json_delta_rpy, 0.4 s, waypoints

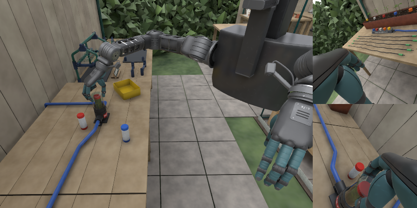R 497 -505 137, -1 0 -100, 99 -14 -1, 44, tips 14 18 124, 24 75 125, 7 77 125, -10 43 56. L 448 215 283, 11 -7 -99, -97 -24 -9, 96, tips 15 12 123, 21 -106 124, 4 -106 125, -13 -107 122. Camera 800 244 614, -56 -60 -57, -73 69 -1

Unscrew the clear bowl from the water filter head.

{"right": {"position": {"x": 0.3, "y": -1.4, "z": -1.8}, "rotation": {"roll": 0.8, "pitch": 0.2, "yaw": 41.7}, "grip": 0.30, "thumb": {"thumb_x": 5.6, "thumb_y": 47.5, "thumb_z": -19.2}, "index": {"index_x": -3.1, "index_y": -24.0, "index_z": -6.9}, "middle": {"middle_x": -1.6, "middle_y": -25.5, "middle_z": -8.7}, "ring": {"ring_x": 0.0, "ring_y": -0.4, "ring_z": 0.3}}, "left": {"position": {"x": 0.5, "y": 0.4, "z": 0.3}, "rotation": {"roll": 0.0, "pitch": 0.0, "yaw": 0.1}}}
